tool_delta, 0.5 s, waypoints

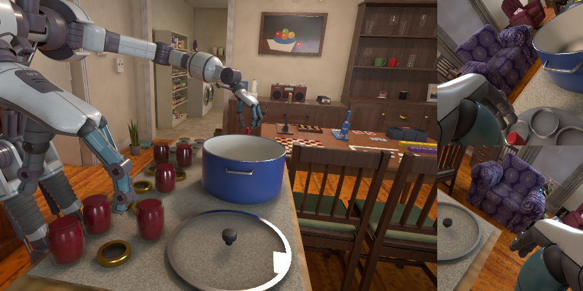R -191 178 317, 0 100 0, 99 0 -15, 119, tips 21 -14 152, 34 130 154, 9 130 155. L 150 290 1202, 5 100 -5, -77 7 64, 35, tips 21 -30 153, 34 -86 155, 9 -87 154. Base. Camera 442, 1 32 95, 100 -4 0

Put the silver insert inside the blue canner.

R500500500t500500500i500500500m499500500 L499501519500500500501t500500500i500500500m500500501 B500500500
